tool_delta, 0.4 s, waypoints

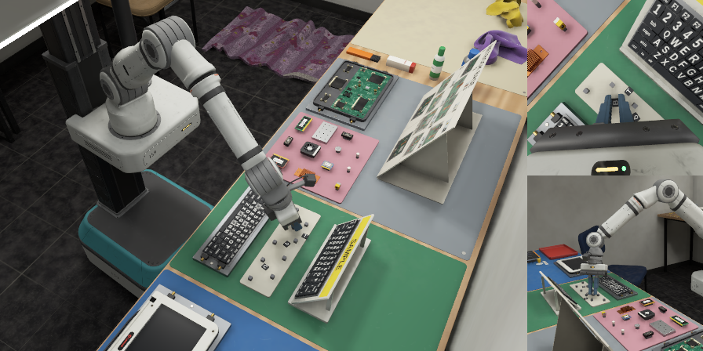R 76 1053 789, 36 93 11, 30 0 -95, 12. Camera 1085, 0 74 67, 100 1 0

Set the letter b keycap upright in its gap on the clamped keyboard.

R487490474486496537497
